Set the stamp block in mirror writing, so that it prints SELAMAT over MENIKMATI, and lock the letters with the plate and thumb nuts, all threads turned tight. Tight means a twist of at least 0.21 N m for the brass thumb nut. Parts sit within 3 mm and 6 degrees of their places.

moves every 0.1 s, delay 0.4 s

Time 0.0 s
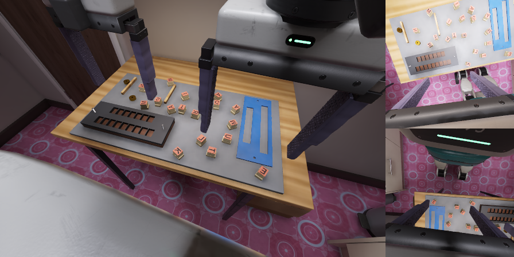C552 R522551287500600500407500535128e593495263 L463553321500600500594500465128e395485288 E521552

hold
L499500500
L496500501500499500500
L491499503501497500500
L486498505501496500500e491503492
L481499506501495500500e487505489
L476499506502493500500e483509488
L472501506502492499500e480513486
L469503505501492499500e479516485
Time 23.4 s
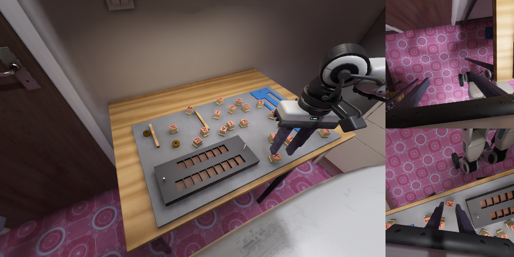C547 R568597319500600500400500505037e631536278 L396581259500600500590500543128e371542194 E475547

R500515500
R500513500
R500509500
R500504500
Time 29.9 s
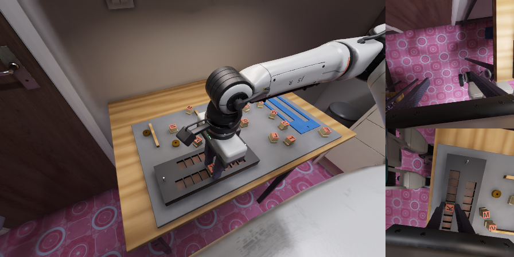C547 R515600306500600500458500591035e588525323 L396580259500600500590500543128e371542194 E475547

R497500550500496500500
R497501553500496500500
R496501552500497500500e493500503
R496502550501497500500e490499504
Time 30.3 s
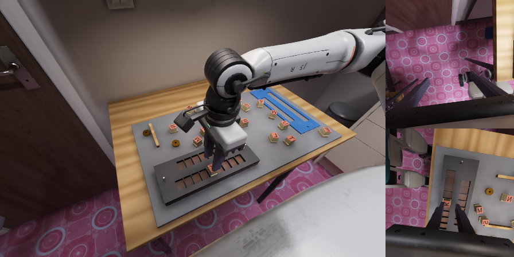C547 R514595311500600500458500591035e588524323 L396580259500600500590500543128e371542195 E475547

R497502544501497500500e490499504
R498503530501498500500e493501503
R499502517
R499501507501499500500
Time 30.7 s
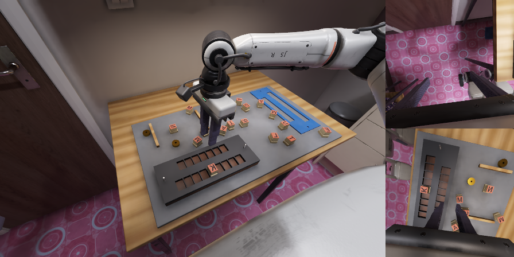C547 R513595333500600499453501588038e587525323 L396580259500600500590500543128e371542195 E475547

hold
hold
R500507499
R500514500
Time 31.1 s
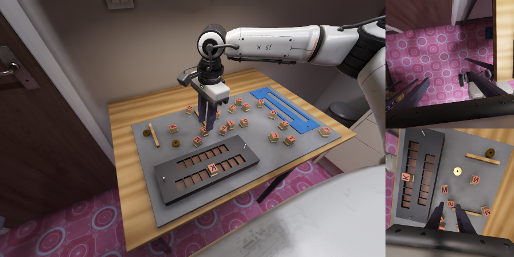C547 R512596348500600499450501587038e583525325 L396580259500600500590500543128e371542194 E475547

R500517500
R500516500
R500513500
R500509500
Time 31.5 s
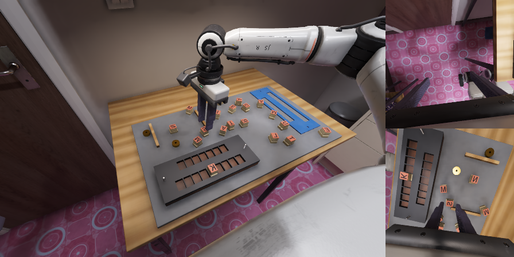C547 R512599348500600500450500586038e583527325 L396580259500600500590500543128e371542195 E475547

hold
R500501500
R500500500500500500462
hold
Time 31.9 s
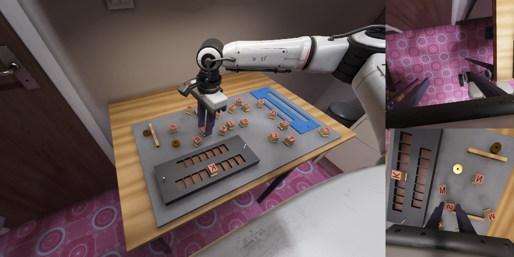C547 R512604348500600500450500586038e583529325 L396580259500600500590500543128e371542194 E475547

hold
hold
hold
hold
hold
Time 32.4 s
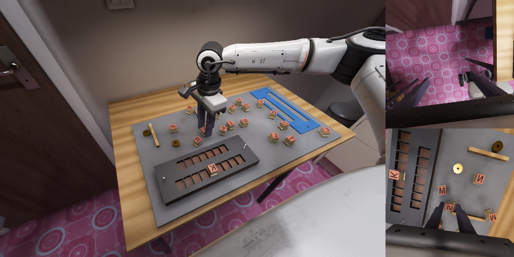C547 R512606348500600500450500586028e583529325 L396580259500600500590500543128e371542194 E475547

hold
R500486500
R500472499500501500500
R501469498500507500500
R503475496500516500500
R505485493499530500500
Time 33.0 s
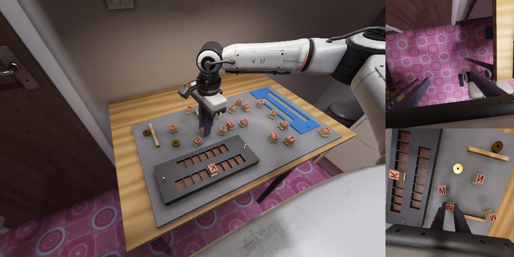C547 R512605348500600500450500586023e583528325 L396580259500600500590500543128e371542194 E475547

R507494490498543500500e508494496
R507499489497548501500e511496495
R507500489497549500500e511498495
R508500489497549499500
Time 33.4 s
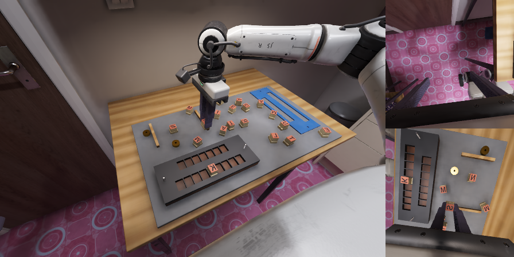C547 R513593346500600500467500594023e585524324 L396580259500600500590500543128e371542194 E475547

R508500489497549499500
R508500489497549499500
R508500489497549498500
R507500489496549498500e509498495
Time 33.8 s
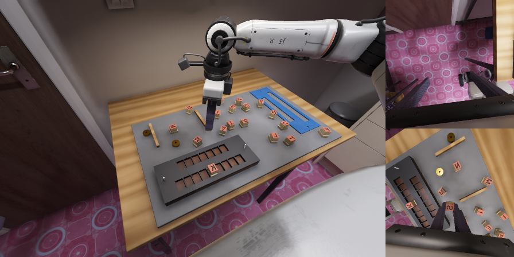C547 R516592342498600497538504592023e589523322 L396580259500600500590500543128e371542195 E475547

R507500489496549498500e510496494
R508500489496550497500
R508500489496549496500
R508500489495549496500
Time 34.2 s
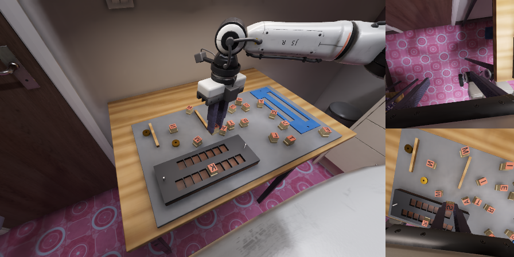C547 R519592337497600494591505541023e594523320 L396580259500600500590500543128e371542195 E475547

R507500489495549496500
R507501489496547496500e508498494
R507502490496542496500e510497493
R505501493497531497500
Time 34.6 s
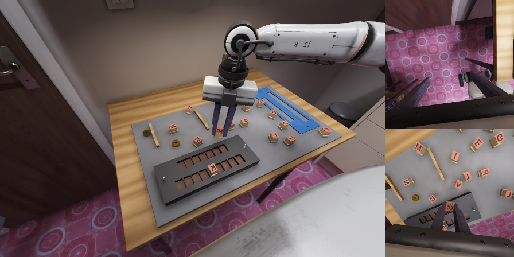C547 R523592332495599491594501466023e599523317 L396580259500600500590500543128e371542194 E475547

R503501496498519498500
R501501498499509499500
hold
hold
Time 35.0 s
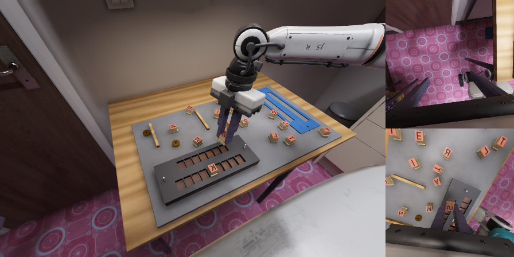C547 R526592328494599489557494418023e602522315 L396580259500600500590500543128e371542195 E475547

R500505501
R500511501
R499512500
R499510499
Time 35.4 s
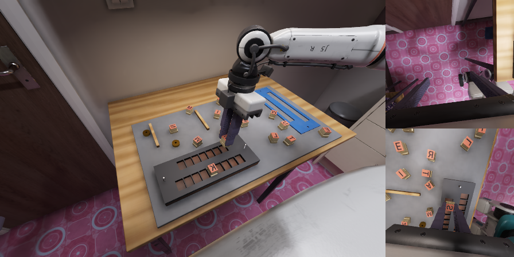C547 R526593326494599488542492409023e603523314 L396580259500600500590500543128e371542195 E475547

R500508500
R501505500
R501503502
R501501504
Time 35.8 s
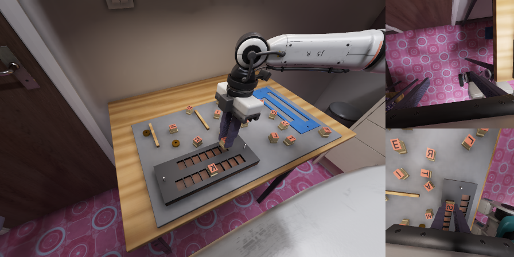C547 R526597326494599488542492410023e602524315 L396580259500600500590500543128e371542195 E475547

R501502503502500499500
R501503503505500498500
R501505502507500497500
R500506501507501496500
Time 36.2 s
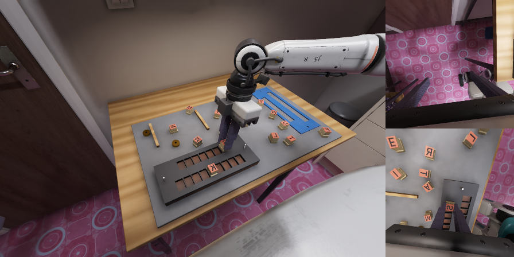C547 R526599327494599488542492410023e603525315 L396580259500600500590500543128e371542195 E475547

R500506501506501496500
R500505500505500497500
hold
hold
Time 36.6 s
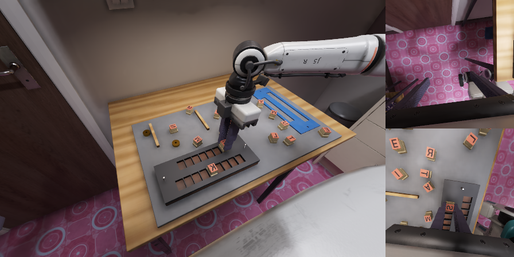C547 R526600327496600494542497409023e601524316 L396580259500600500590500543128e371542195 E475547

hold
R500500500500500500512
hold
hold
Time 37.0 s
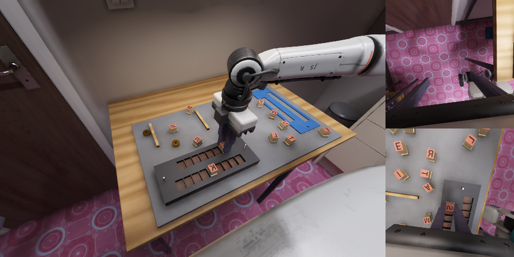C547 R526601327500600500542500409023e600524316 L396580259500600500590500543128e371542195 E475547

hold
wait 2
R500495500
R500487500
R501484504
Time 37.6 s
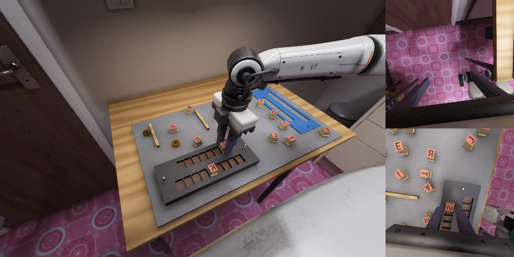C547 R526601326500600500542500409035e600524316 L396580259500600500590500543128e371542195 E475547

R504487511500501500503
R509493525500502500500
R515498540500503500500
R519501548500503500500e501500499
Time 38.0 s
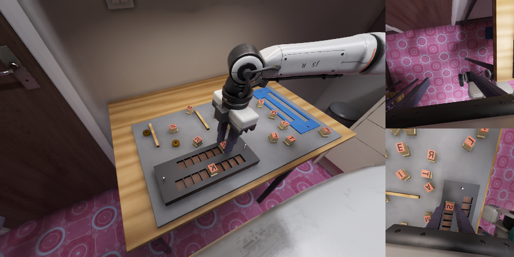C547 R526598327500600500542500409035e600523316 L396580259500600500590500543128e371542195 E475547

R519503548500503500500
R515503540
R510503527501501499500
R505501515
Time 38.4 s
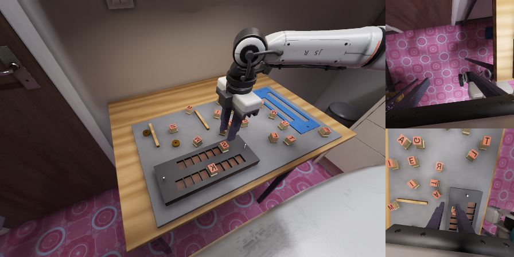C547 R530595338500600500539500408035e602523315 L396580259500600500590500543128e371542195 E475547

R502500505501501500500
hold
hold
hold
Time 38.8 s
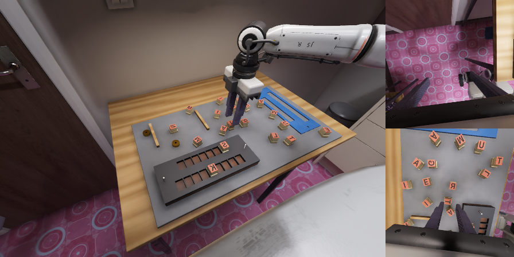C547 R537596355500600499536499407038e601523316 L396580259500600500590500543128e371542194 E475547

R499507500500498500500
R499514500500496500500
R500517500
R500516500
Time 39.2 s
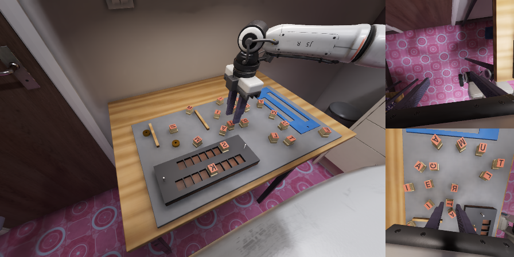C547 R537596356500600500535500406038e601523316 L396580259500600500590500543128e371542194 E475547

R500513500
R500509500
R500504501
hold
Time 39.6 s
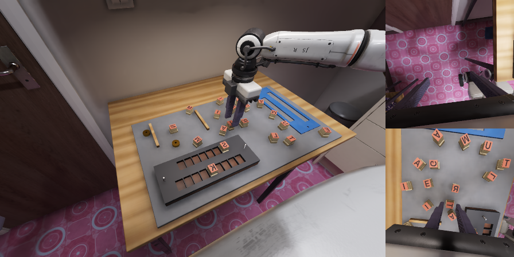C547 R537602356500600500539500408038e600526316 L396580259500600500590500543128e371542195 E475547

hold
R500500499500499500462
hold
hold
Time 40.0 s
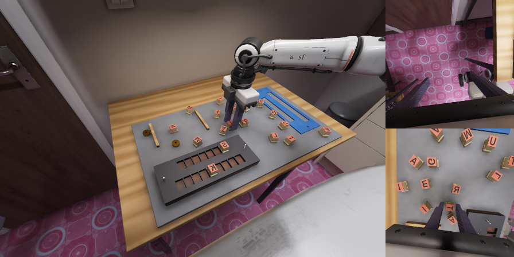C547 R537605356500600500539500408038e600526317 L396580259500600500590500543128e371542195 E475547

hold
hold
hold
hold
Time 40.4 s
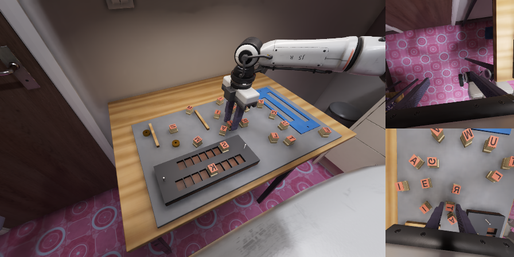C547 R537605356500600500540500408035e600526316 L396580259500600500590500543128e371542195 E475547

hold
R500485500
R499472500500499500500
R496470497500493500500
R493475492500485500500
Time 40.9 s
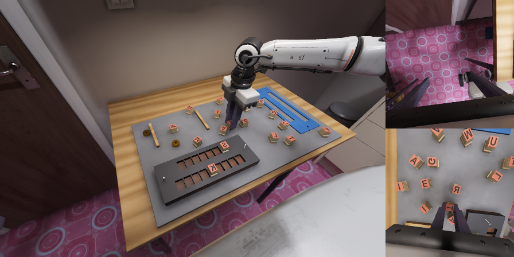C547 R537605356500600500539500408023e600526316 L396580259500600500590500543128e371542195 E475547

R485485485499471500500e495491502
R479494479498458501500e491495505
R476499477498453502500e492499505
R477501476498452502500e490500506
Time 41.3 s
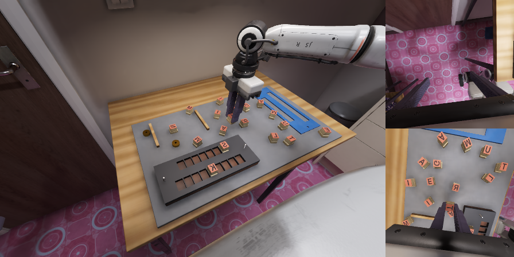C547 R535593354500600500550501413023e600523316 L396580259500600500590500543128e371542194 E475547

R476500477499452503500e489498506
R476500477499452503500
R477500476499452503500
R477500476499452504500
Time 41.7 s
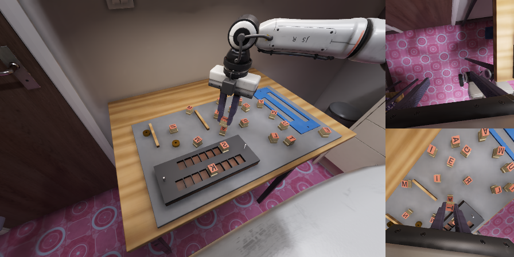C547 R526592344499600497594500465023e596522318 L396580259500600500590500543128e371542195 E475547

R476500477499453504500
R476500477500453505500e483500507
R477500477500452505500e485498506
R477500477500452505500
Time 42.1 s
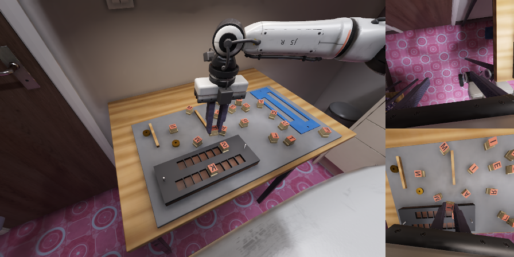C547 R515592334497600494592505538023e590522321 L396580259500600500590500543128e371542195 E475547

R476500477500452505500
R477501477500453506500
R478501477500455506500
R480501480500459506500
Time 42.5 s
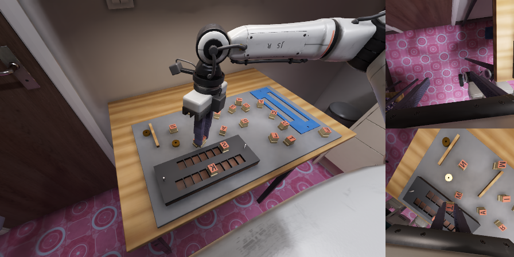C547 R504592323496600492542509590023e582522325 L396580259500600500590500543128e371542195 E475547

R485501486500470504500e486499503
R491501491500482503500e491497501
R496501496500492502500e498502501
hold
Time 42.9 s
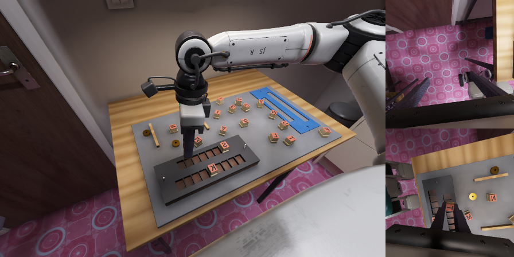C547 R495592313494599489474510596023e574524327 L396580259500600500590500543128e371542195 E475547

R500500500500500500500
R500500500
R500501500
R500506500
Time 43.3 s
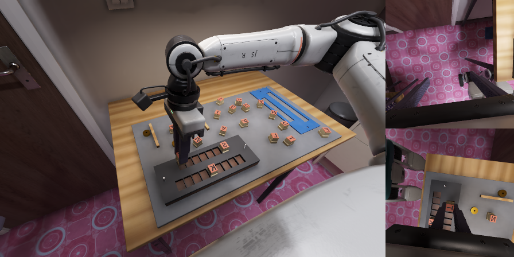C547 R492593311493599488458508590023e571525328 L396581259500600500590500543128e371542194 E475547

R500511500
R500511500
R500510500
R500508499
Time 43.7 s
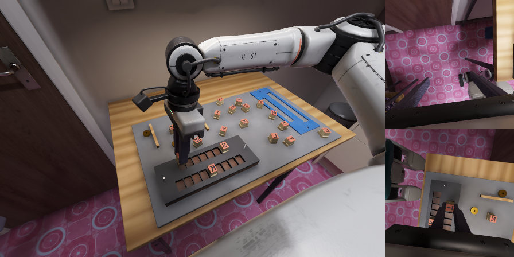C547 R492594311493599488458509590023e571525328 L396581259500600500590500543128e371542194 E475547

R500505500
R501503502
R501502504501500500500
R501502504503500499500
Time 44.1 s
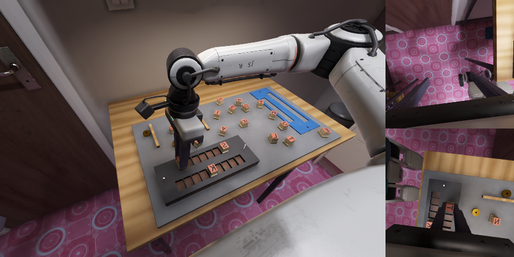C547 R492599311493599488458509590023e571527328 L396581259500600500590500543128e371542194 E475547

R500503503505500498500
R500504502506500497500
R499505501507500496500
R499505500507500497500
